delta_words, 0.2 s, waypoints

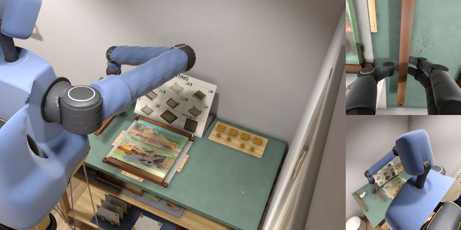R -241 1504 1579, 0 100 1, -90 0 43, 18, tips 0 -20 176, 15 20 177, -15 20 178. Base. Camera 1571, 3 70 72, 100 -5 0

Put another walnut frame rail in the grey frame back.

R right 3 up 25 near 16 tipaway 0 close 15t500518493i500485494m500484494 B500500500
